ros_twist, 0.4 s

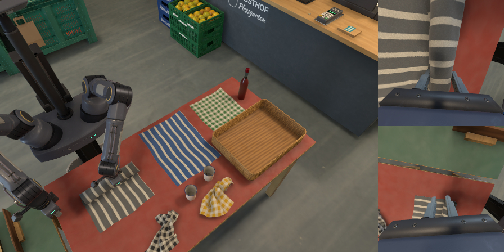R 508 -236 172, 0 0 -100, -97 -25 0, 22. L 451 30 38, -28 1 -96, -96 0 28, 51. Base. Camera 1118 1 1216, -47 36 -80, 62 78 -1

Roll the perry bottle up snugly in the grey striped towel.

right_twist: {linear: {x: 0.000, y: 0.000, z: 0.000}, angular: {x: 0.00, y: 0.00, z: 0.00}}
right_gripper: {position: 0.022}
left_twist: {linear: {x: 0.011, y: -0.002, z: -0.004}, angular: {x: -0.01, y: 0.56, z: 0.00}}
left_gripper: {position: 0.041}
cmd_vel: {linear: {x: 0.000, y: 0.000}, angular: {z: 0.000}}
